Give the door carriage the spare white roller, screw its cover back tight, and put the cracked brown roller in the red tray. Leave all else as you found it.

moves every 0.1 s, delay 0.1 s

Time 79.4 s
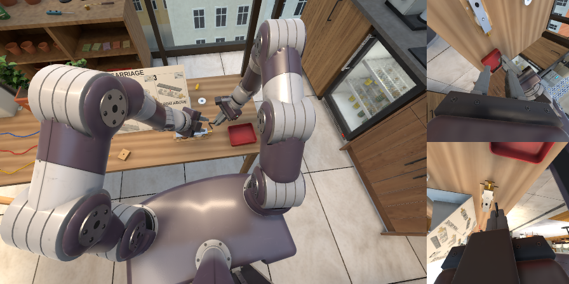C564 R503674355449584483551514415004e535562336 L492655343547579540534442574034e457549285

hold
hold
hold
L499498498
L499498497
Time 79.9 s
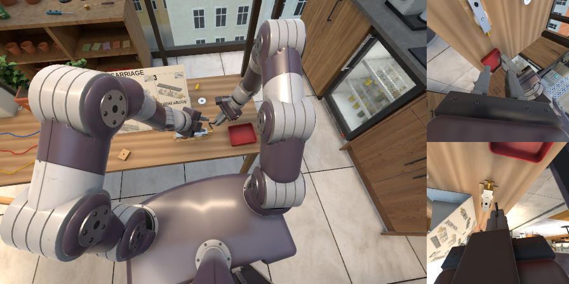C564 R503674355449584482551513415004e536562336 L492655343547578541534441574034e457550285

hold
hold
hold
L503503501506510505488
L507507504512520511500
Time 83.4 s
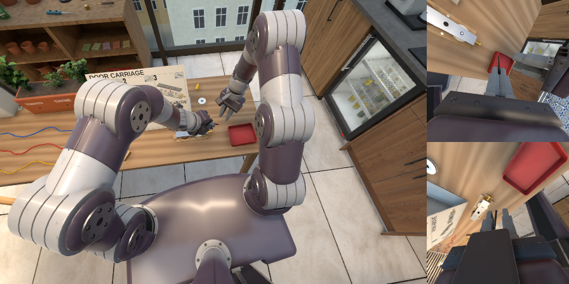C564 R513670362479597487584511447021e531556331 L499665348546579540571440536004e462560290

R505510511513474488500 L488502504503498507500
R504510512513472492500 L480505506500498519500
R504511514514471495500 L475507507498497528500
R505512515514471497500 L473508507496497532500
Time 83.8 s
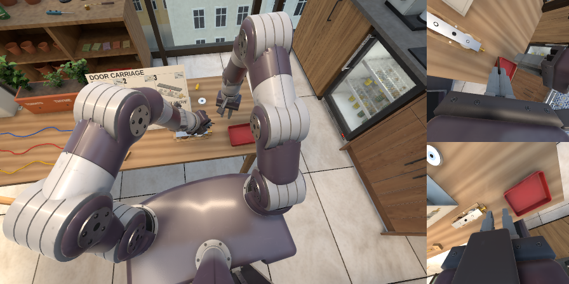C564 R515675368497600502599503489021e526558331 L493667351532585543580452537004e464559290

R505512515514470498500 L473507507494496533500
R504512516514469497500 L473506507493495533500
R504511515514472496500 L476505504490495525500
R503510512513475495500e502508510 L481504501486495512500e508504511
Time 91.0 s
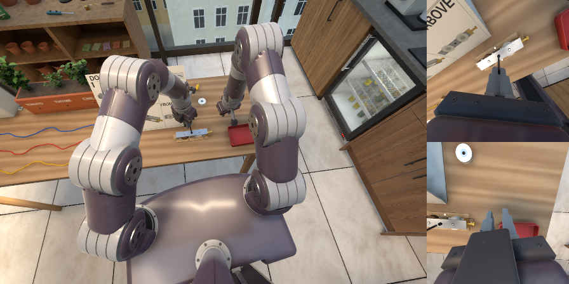C564 R514684377493595530594497533021e524564335 L471675355501600502584501446004e462564309

R476500488490544512500e486503495 L470491495505503500500e491493497
R475499489491545511500e485503494 L461498494507504500500e478487495
R476499489491546509500e484503495 L457500494508504500500
R476499487491547508500e484502497 L456499494509504502500
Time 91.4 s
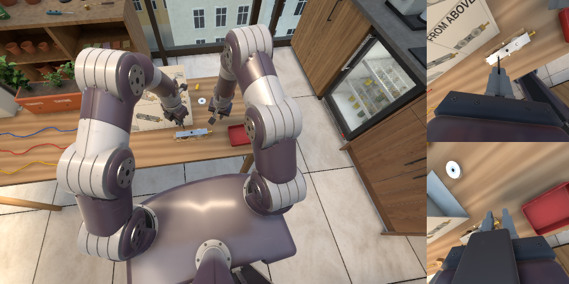C564 R505685372493598521594513470021e518565333 L461670354501600508582504443004e455558306

R476500487491548507500e484503497 L456500493509504503500
R476499488492548506500e485503497 L457500494509504504500
R477500487492548505500e485504497 L457500494509503505500
R478500487493548504500e484505497 L458500495509503505500
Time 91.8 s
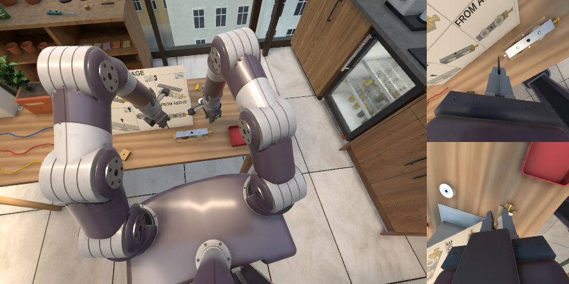C564 R495685367495599512552513416021e512566331 L444670351499598520578513439004e446555303

R478500487493548503500e485505497 L461500495508503505500
R478500487493548502500e485505497 L469500495506502505500
R477500488494547501500e485507496 L477499496504501504500
R477505488496541500500 L486499497
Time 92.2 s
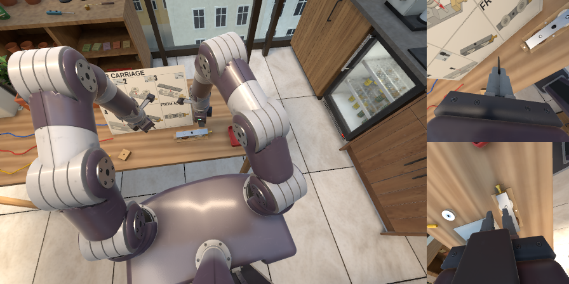C564 R486685362498600505485504401021e506567330 L429671350494595531575525438004e439554300

R477511488497534500500 L494499499501500501500
R479516489498521500500
R483518491
R490512495
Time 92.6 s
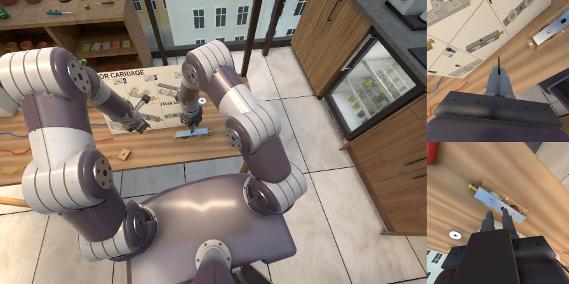C564 R477689358500600500441500419021e498572328 L425670349492594533574528439004e437553299

hold
R500500499
hold
R501499499
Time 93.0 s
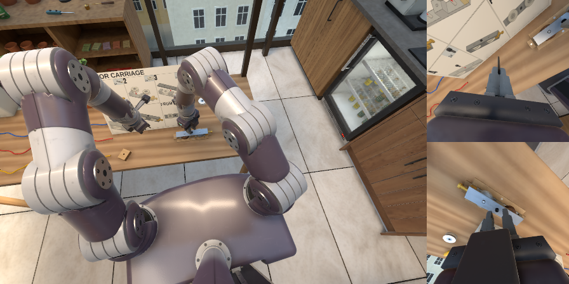C564 R474692357500600500440500420021e496575328 L425670349492594533574528439004e437553299

L501499499
L502499499
hold
hold
hold
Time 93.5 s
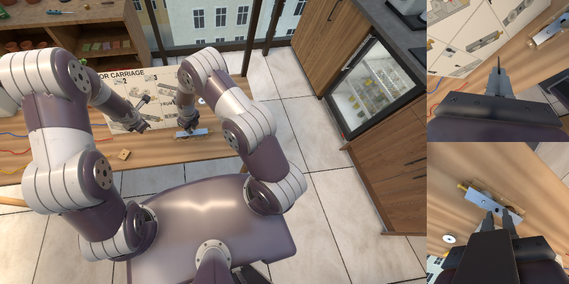C564 R474692357500600500440500420021e496575328 L425670349492594533574528439004e437553299

R501507500500500500494e500501502 Le501503496
R501515501e497514505 Le501503497
R501516501
R500510500
R501505499
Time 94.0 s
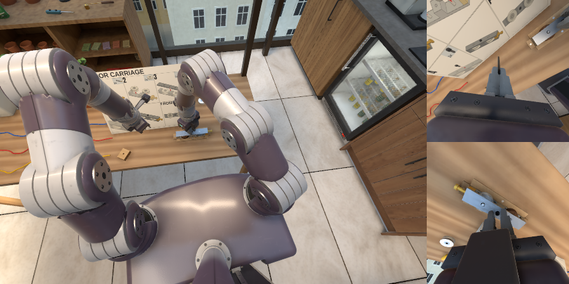C564 R474696357500600500440500420015e495578330 L425669349492594533574528439004e437553298

hold
hold
hold
R500499499500475500485
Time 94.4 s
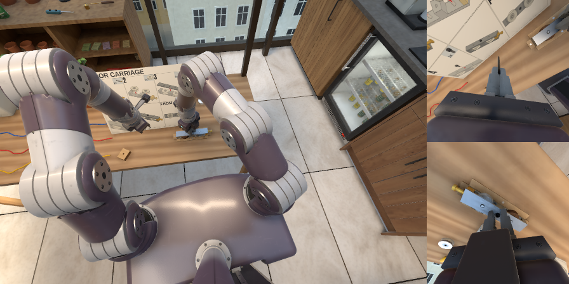C564 R474697357500600500440500420015e495579330 L425669349492594533574528439004e437553298

R500499499500451500500
R500499499501439500500
R501499499501438500500
R501499499500438500500
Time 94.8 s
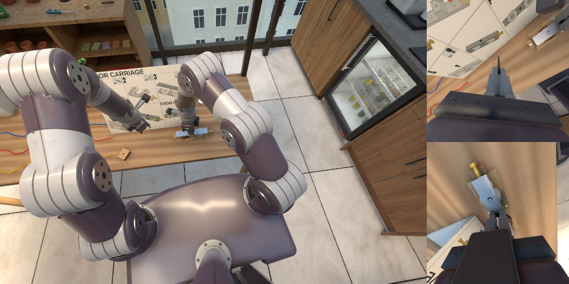C564 R474697357500600500503500400009e495579330 L425669349492594533574528439004e437553298

R501499499500438499500
R501499500501438499500
R501499500500439500500
R501499500500438500500
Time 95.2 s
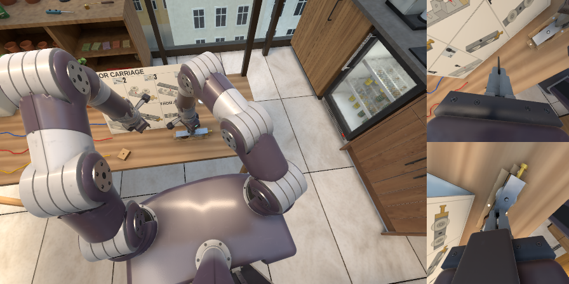C564 R474697357500600500580500440009e495579330 L425669349492594533574528439004e437553298

R501499500501438500500
R500499500501438500500
R500499500501438499500
R500499499501439499500
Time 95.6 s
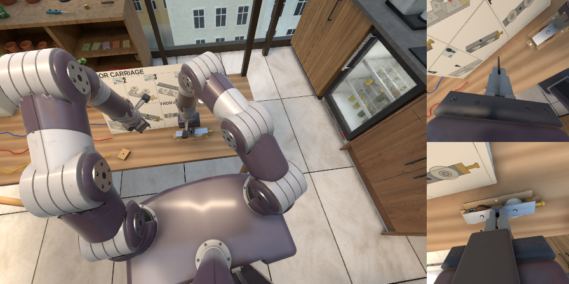C564 R474697357499600500597501525009e495579330 L425669349492594533574528439004e437553298

R500499499500438499500
R500499499500438500500
R500499499500438500500
R500499499501439500500
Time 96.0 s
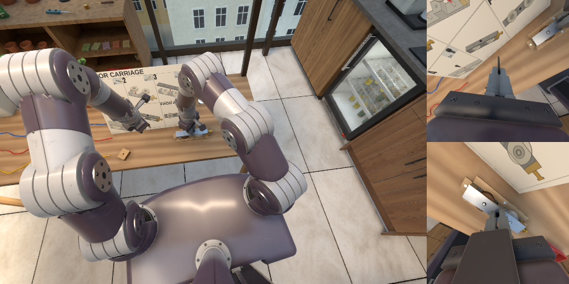C564 R474697357500600499541501591009e495579330 L425669349492594533574528439004e437553298

R500499499501438500500
R500499499501438500500
R500499499501438500500
R500499499501438499500
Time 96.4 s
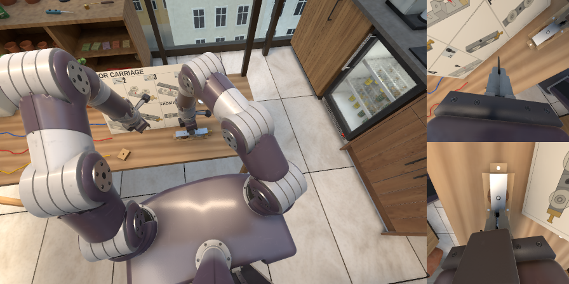C564 R474697357500600499455500589009e495579330 L425669349492594533574528439004e437553298

R500499499501438499500
R500499498500438500500
R500499498500438500500
R500499498500438500500
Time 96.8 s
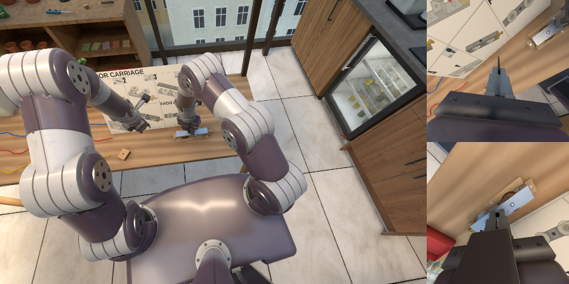C564 R474697357500600500402500521009e495579329 L425669349492594533574528439004e437553298

R500499498500443500500
R500499498500463500500
hold
hold
